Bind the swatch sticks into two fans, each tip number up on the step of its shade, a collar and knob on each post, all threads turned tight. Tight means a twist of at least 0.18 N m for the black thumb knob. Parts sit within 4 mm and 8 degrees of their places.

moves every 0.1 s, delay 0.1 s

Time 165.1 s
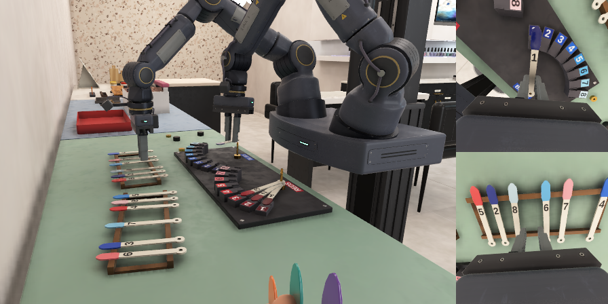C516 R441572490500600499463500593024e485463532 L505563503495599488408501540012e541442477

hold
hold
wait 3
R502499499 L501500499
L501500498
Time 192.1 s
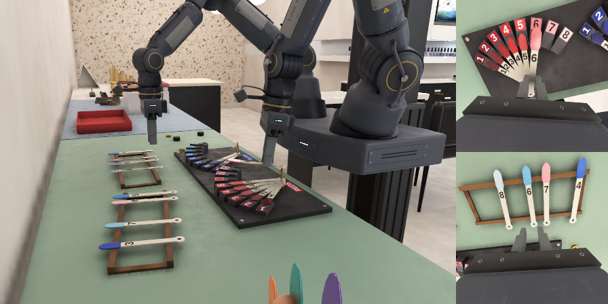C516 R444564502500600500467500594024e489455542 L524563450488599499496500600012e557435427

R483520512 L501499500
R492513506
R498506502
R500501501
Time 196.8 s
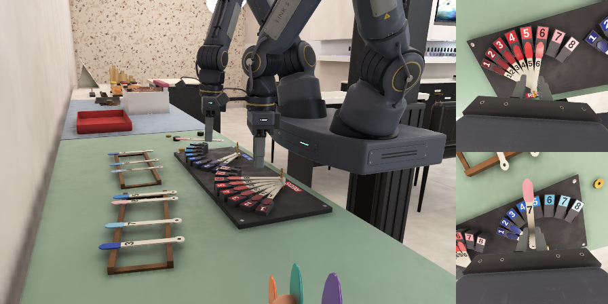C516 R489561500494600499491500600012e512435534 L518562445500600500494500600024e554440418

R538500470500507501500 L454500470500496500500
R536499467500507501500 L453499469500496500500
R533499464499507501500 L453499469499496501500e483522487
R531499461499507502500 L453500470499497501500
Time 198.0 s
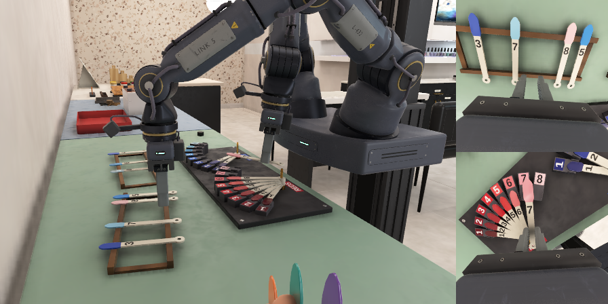C516 R524562453487599503518499598012e539441497 L469572413501600500481500598024e533469408

hold
R500500501
hold
hold
hold
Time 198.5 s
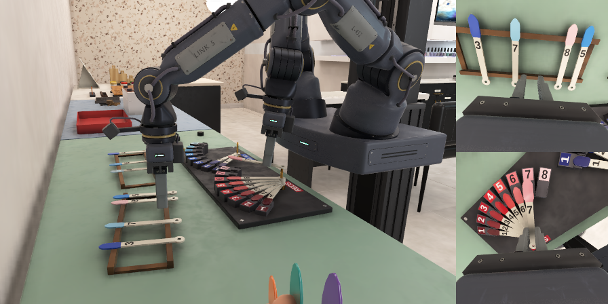C516 R525563451488599502518500598012e539442496 L469573413500600500481500598024e533469408

hold
R500500502
R500500503 L500499502
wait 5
R501501501
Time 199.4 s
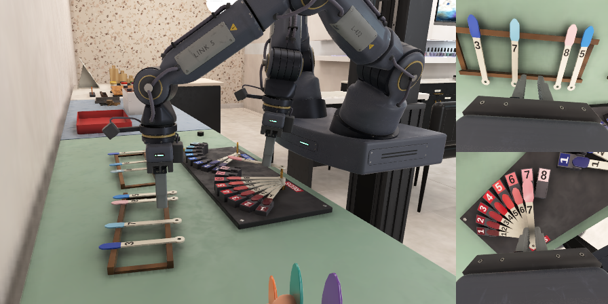C516 R525563452488599502518500598012e539442496 L469572413500600500481500598024e533469408

R501502501
R501503501
R500503501
R501503501
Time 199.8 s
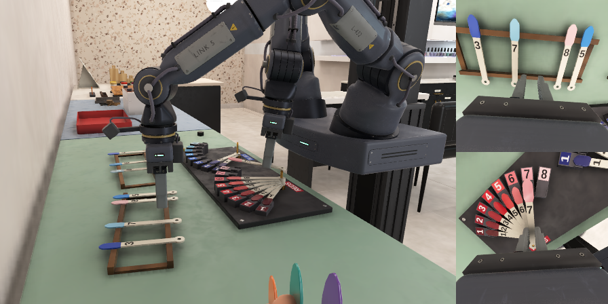C516 R525565452488599502518500598012e539442495 L469572413500600500481500598024e533469408

R501503501
hold
R501500501
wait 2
R501501501
R501503501
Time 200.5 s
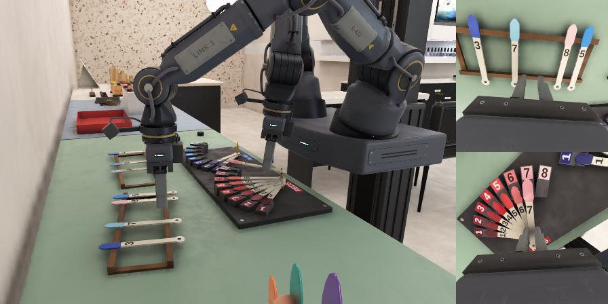C516 R525566452488599502518500598012e540443495 L469573413500600500481500598024e533469408

R501505501
R501505501500500498500 L499499505
R501506501499500495500 L492499522
R500506501498500492500 L485499539
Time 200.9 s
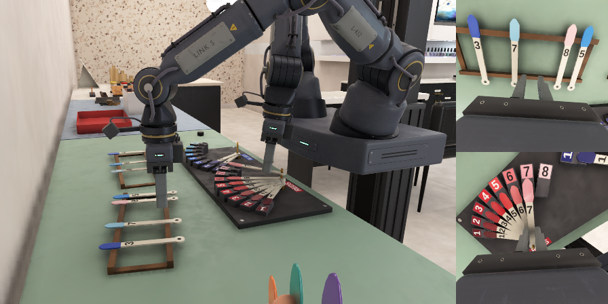C516 R525568452488599503518500598012e539444493 L468572414500600500481500598024e533469409

R500505501498500492500 L484498541
R500504501498500494512 L488499531
R501503501499500497500 L495499517
hold
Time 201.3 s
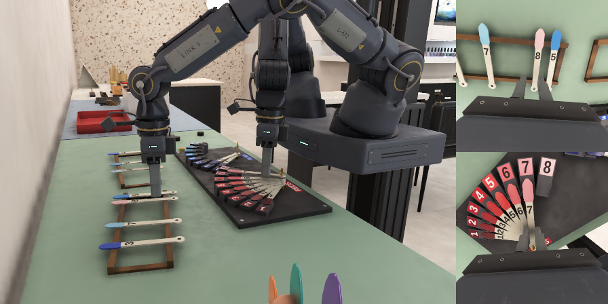C516 R525570452499600500518500598012e529446495 L462572429501600500481500598024e526470418

hold
R500498501
R500492501
R500484501e496493511
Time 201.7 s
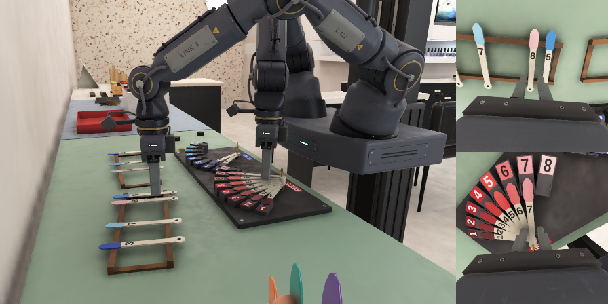C516 R525571452500600500518500598024e529446495 L462572430500600500481500598024e526470417

R499480504e495490515
R495480508500499500500e495489516
R489487517500497500500e492490517
R483496527500495500510
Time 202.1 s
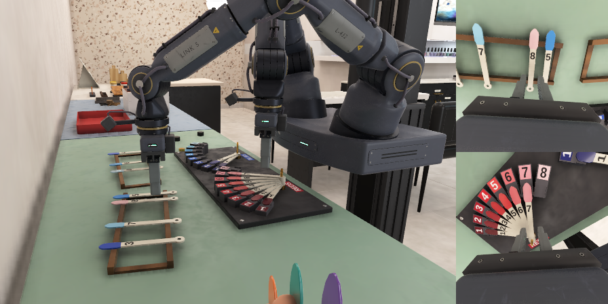C516 R524563453500600500518500598024e528442501 L462572430500600500481500598024e526470417

R476500537500494500500
R472500542500493500500 L500499501
R469499546500492500500
R470499545500492500500
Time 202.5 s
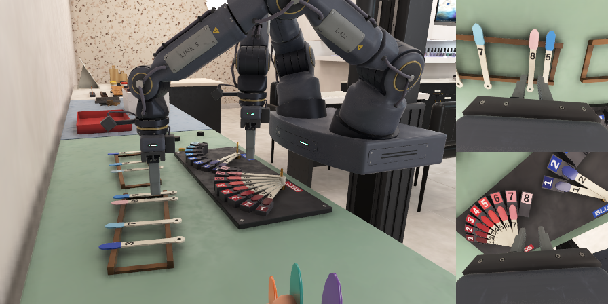C516 R513562470500600500508500600034e519438514 L462572430500600500481500598024e526470417

R469499546500492500500
R469500546501492500500
R469500546501492500500
R470499545500492500500
